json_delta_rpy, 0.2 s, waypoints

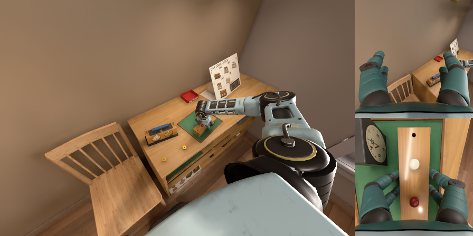R 438 -484 32, 7 -36 -93, -98 -19 0, 52, tips 18 -33 130, 19 35 131, -19 35 131, -19 -33 131. L 435 196 561, 79 -60 -14, -61 -79 -1, 112, tips 19 66 131, 19 -66 131, -19 -66 131, -19 66 131. Base. Head -33 48. Camera 118 -44 672, 55 -37 -75, -55 -83 0

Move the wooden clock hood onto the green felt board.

{"right": {"position": {"x": 0.2, "y": 0.2, "z": -0.6}, "rotation": {"roll": 0.1, "pitch": 0.0, "yaw": 0.0}, "grip": 0.53, "thumb": {"thumb_x": 0.0, "thumb_y": -5.3, "thumb_z": 0.0}, "index": {"index_x": 0.0, "index_y": 5.4, "index_z": 0.0}, "middle": {"middle_x": 0.0, "middle_y": 5.4, "middle_z": 0.0}, "ring": {"ring_x": 0.0, "ring_y": -5.3, "ring_z": 0.0}}, "left": {"position": {"x": -0.1, "y": 0.1, "z": 0.1}}, "base": {"forward": -0.1, "left": -0.1, "turn_left": 0.0}}
